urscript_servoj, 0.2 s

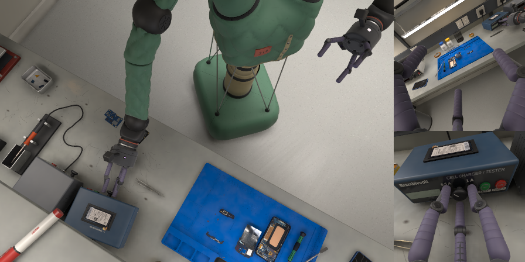R joints 54 26 68 43 -24 -47 157, 536 -685 34, 80 -55 -24, -45 -81 38, 31. L joints 11 -7 43 127 108 62 7, 421 25 300, 56 -82 -9, -83 -56 3, 102. Torso joints 232. Camera 723 -457 1025, -30 9 -95, 26 97 1
servoj([0.9475, 0.4482, 1.1827, 0.7522, -0.4212, -0.8190, 2.7425]) # right
rq_move(176) # right
servoj([0.1947, -0.1190, 0.7420, 2.2167, 1.8914, 1.0843, 0.1286]) # left
rq_move(0) # left
set_torso([0.232])

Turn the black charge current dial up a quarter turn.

servoj([0.9484, 0.4487, 1.1827, 0.7507, -0.4212, -0.8225, 2.7427]) # right
rq_move(159) # right
